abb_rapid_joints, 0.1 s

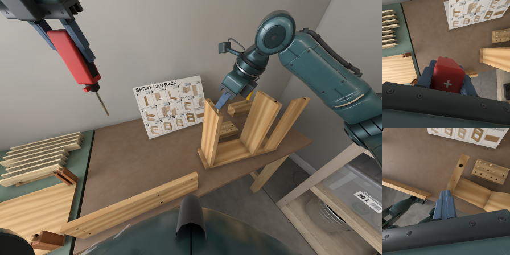R joints 83 36 -57 107 87 -97 15, 464 -92 348, 24 32 -92, 81 -59 0, 0. L joints 140 49 -104 94 -67 101 -136, 442 263 494, 26 0 -96, 1 -100 0, 42. Torso joints 413. Base. Head 0 42. Camera 111 0 567, 74 0 -67, 0 -100 0
T_ROB_R: MoveAbsJ [83.3,35.9,-56.7,107.0,86.8,-97.1,14.5], vmax, fine, tool0;
T_ROB_R: g_MoveTo 0.0;
T_ROB_L: MoveAbsJ [140.4,49.4,-104.2,94.0,-66.7,101.5,-135.5], vmax, fine, tool0;
T_ROB_L: g_MoveTo 41.8;
Set_torso [412.7];
Set_base [0.0,0.0,0.0];
Set_head [-0.1,42.1];

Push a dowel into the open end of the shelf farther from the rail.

T_ROB_R: MoveAbsJ [80.9,36.4,-58.0,107.6,85.3,-95.8,14.0], vmax, fine, tool0;
T_ROB_R: g_MoveTo 0.2;
T_ROB_L: MoveAbsJ [140.2,48.9,-104.2,93.3,-66.7,101.6,-135.8], vmax, fine, tool0;
T_ROB_L: g_MoveTo 31.9;
Set_torso [411.7];
